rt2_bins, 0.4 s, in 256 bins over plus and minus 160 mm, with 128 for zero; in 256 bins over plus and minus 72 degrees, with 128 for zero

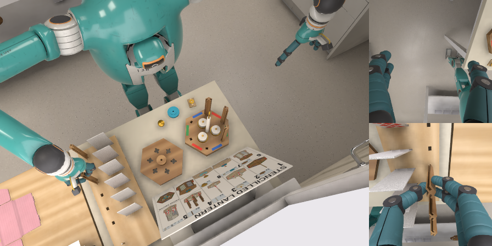R 420 -392 1000, -1 0 -100, 0 -100 0, 3, tips 0 -11 145, 12 9 147, -12 9 147. L 416 433 1107, 0 0 -100, 0 -100 0, 126, tips 0 75 145, 12 -74 147, -12 -74 147. Base. Camera 733 -149 1885, -33 15 -93, 47 88 -3

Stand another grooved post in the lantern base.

0 128 128 139 128 128 128 255 128 134 125 128 124 126 128 123 126 128 128 128 128 128 128 0 128 128 128 128 128 128 128 128 128 128 128 128
